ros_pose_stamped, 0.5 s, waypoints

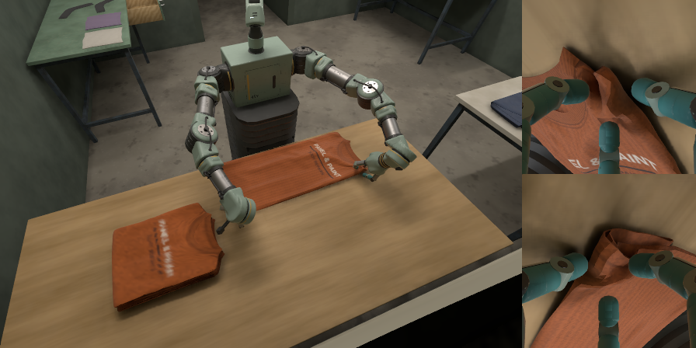R 540 -287 30, -50 0 -86, -86 -1 50, 37, tips 0 -28 146, 23 13 146, -23 13 146. L 540 293 30, -50 0 -87, 87 0 -50, 38, tips 0 29 147, 23 -13 146, -23 -13 146. Base. Camera 1034 -345 893, -58 20 -79, 35 94 -2
right_pose: {position: {x: 0.5402, y: -0.2867, z: 0.0298}, orientation: {x: 0.685, y: -0.680, z: -0.183, w: 0.184}}
right_gripper: {position: 0.0375}
right_thumb: {thumb_x: 0.0000, thumb_y: -0.0276, thumb_z: 0.1462}
right_index: {index_x: 0.0229, index_y: 0.0131, index_z: 0.1462}
right_middle: {middle_x: -0.0229, middle_y: 0.0128, middle_z: 0.1462}
left_pose: {position: {x: 0.5404, y: 0.2932, z: 0.0297}, orientation: {x: -0.683, y: -0.684, z: 0.184, w: 0.181}}
left_gripper: {position: 0.0382}
left_thumb: {thumb_x: 0.0000, thumb_y: 0.0289, thumb_z: 0.1465}
left_index: {index_x: 0.0230, index_y: -0.0130, index_z: 0.1461}
left_middle: {middle_x: -0.0226, middle_y: -0.0127, middle_z: 0.1462}
base: {forward: 0.0000, left: 0.0000, turn_left: 0.000}

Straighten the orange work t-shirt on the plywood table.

right_pose: {position: {x: 0.5402, y: -0.2866, z: 0.0299}, orientation: {x: 0.684, y: -0.682, z: -0.182, w: 0.184}}
right_gripper: {position: 0.0474}
right_thumb: {thumb_x: 0.0000, thumb_y: -0.0316, thumb_z: 0.1463}
right_index: {index_x: 0.0276, index_y: 0.0156, index_z: 0.1465}
right_middle: {middle_x: -0.0278, middle_y: 0.0155, middle_z: 0.1464}
left_pose: {position: {x: 0.5407, y: 0.2934, z: 0.0303}, orientation: {x: -0.683, y: -0.684, z: 0.184, w: 0.181}}
left_gripper: {position: 0.0477}
left_thumb: {thumb_x: 0.0000, thumb_y: 0.0316, thumb_z: 0.1464}
left_index: {index_x: 0.0277, index_y: -0.0156, index_z: 0.1463}
left_middle: {middle_x: -0.0279, middle_y: -0.0155, middle_z: 0.1467}
base: {forward: -0.0002, left: 0.0000, turn_left: 0.000}
